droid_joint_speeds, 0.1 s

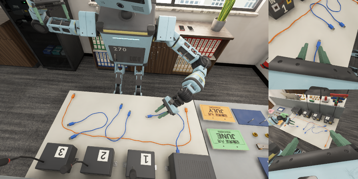R joints 50 88 46 128 -55 94 20, 283 -333 521, 64 44 -63, 58 -82 2, 110. L joints 56 61 -45 104 -86 51 -44, 499 249 68, 28 -66 -70, -92 -40 1, 36. Torso joints 428. Base. Camera 910 99 789, -64 -2 -77, -8 100 3

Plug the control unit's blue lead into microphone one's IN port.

[0.00, 0.00, 0.00, 0.00, 0.00, 0.00, 0.00, 0.00, 0.01, -0.06, -0.03, 0.01, 0.18, 0.23, -0.35, 0.68, 0.000, 0.000, 0.000, 0.00]
